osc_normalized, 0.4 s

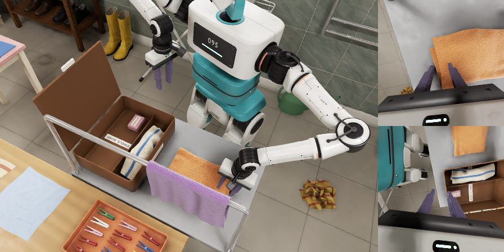R 296 -105 247, 1 0 -100, 100 3 1, 41. L 354 320 22, 5 -15 -99, 33 -93 16, 47. Base. Camera 829 547 1066, -44 -42 -79, -72 69 4

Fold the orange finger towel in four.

[0.000, 0.000, 0.000, 0.000, 0.000, 0.000, 0.37, 0.000, -0.001, -0.022, 0.000, 0.000, 0.000, 0.26, 0.000, 0.000, 0.000]
